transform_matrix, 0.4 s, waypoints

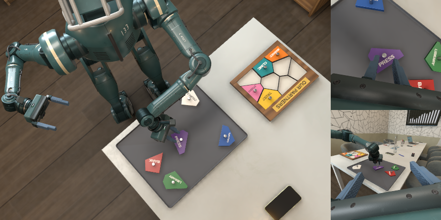R 263 -321 1025, 68 73 -7, 71 -64 28, 110. L 512 53 823, 43 39 -82, 67 -74 0, 32. Base. Camera 829 -30 2271, -29 7 -95, 46 88 -8
right matrix: -0.159 0.715 0.681 0.263 0.240 -0.641 0.729 -0.321 0.958 0.280 -0.070 1.025; gripper: 0.110
left matrix: 0.610 0.668 0.426 0.512 0.545 -0.744 0.386 0.053 0.575 -0.003 -0.818 0.823; gripper: 0.032
base: 0.000 0.000 0.000

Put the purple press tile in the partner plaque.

left matrix: 0.598 0.681 0.423 0.525 0.558 -0.733 0.390 0.068 0.576 0.002 -0.818 0.799
